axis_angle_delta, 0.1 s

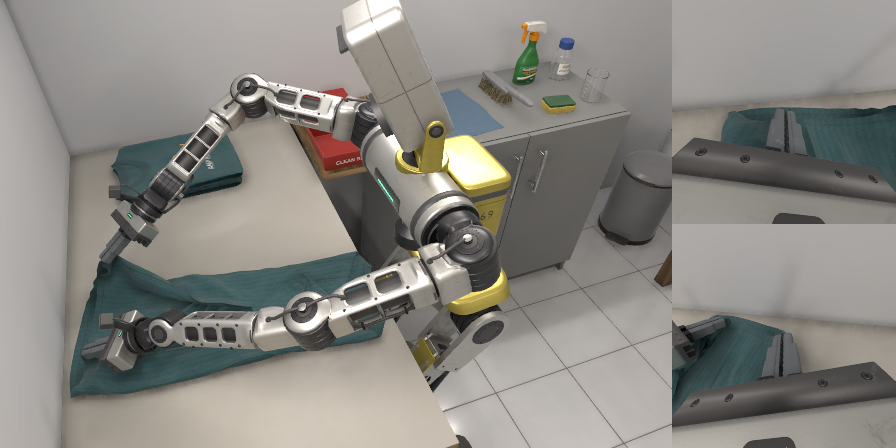R 689 -218 886, 79 31 -53, 37 -93 0, 2. L 748 -19 823, 82 -36 -45, -40 -92 0, 2. Base. Camera 480 738 1748, -24 -69 -68, -94 34 -1

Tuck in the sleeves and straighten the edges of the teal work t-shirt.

right position: 0.0 0.0 0.0; rotation: -0.27 -0.08 0.96 0.1; gripper: 0.1
left position: -0.2 0.2 0.9; rotation: -0.97 -0.15 0.17 0.2; gripper: 0.3
base: 0.0 0.0 0.0
